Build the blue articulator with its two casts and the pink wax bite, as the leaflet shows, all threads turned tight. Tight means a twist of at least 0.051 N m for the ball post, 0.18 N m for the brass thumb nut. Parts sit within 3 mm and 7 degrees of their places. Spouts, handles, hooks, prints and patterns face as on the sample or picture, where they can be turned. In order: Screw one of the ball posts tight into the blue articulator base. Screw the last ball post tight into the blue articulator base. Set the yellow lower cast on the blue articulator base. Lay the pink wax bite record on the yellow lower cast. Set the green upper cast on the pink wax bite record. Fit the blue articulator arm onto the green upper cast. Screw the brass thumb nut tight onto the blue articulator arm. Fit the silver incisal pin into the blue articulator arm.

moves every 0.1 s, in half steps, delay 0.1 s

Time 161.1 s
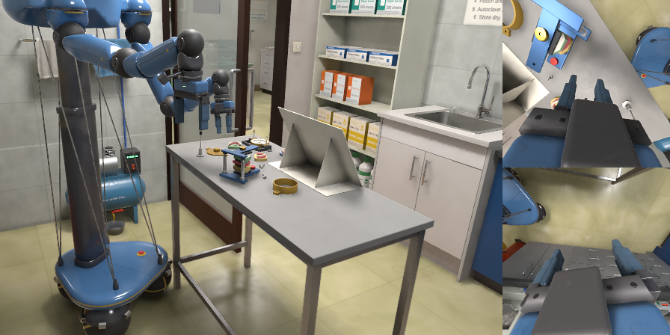C521 R462584554500600500575500434094e404546605 L478626696511595472405518525036e414610743

L427508594479430514500
L428510596482430518500
L428512596485428519500
L435512585487434514500
L446510574491444507500
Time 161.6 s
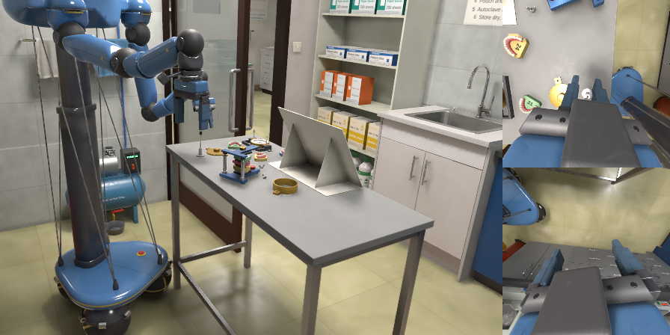C521 R462583555500600500575500434094e404546605 L460628719519592465407505464028e387621761

L463512552495460504500
L479514529496478501500
L493512512
L499506502500498500500
hold
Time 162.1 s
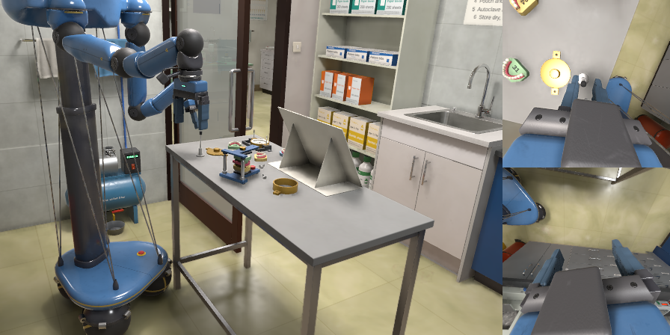C521 R461583554500600500575500434094e403546605 L451632732527591467423500436028e370622766

hold
L501506504
L504514505
L501526504
L500534500
